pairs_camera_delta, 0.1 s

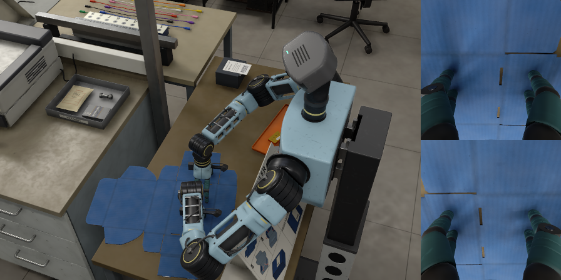R -24 171 1877, 3 69 72, -13 72 -68, 112, tips 19 -66 131, 19 66 131, -19 66 131, -19 -66 131. L -49 315 1741, 4 69 72, -13 72 -68, 112, tips 19 66 131, 19 -66 131, -19 -66 131, -19 66 131. Base. Camera 1491, -4 -69 -72

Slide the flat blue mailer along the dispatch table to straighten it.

R: position x=+1 y=+2 z=+3 thumb thumb_x=+0 thumb_y=+0 thumb_z=+0 index index_x=+0 index_y=+0 index_z=+0 middle middle_x=+0 middle_y=+0 middle_z=+0 ring ring_x=+0 ring_y=+1 ring_z=+0 | L: position x=+0 y=+2 z=+2 rotation rx=+0.0 ry=+0.0 rz=-0.1 thumb thumb_x=+0 thumb_y=+0 thumb_z=+0 ring ring_x=+0 ring_y=+0 ring_z=+0 | base forward=+0 left=+0 turn_left=+0.0
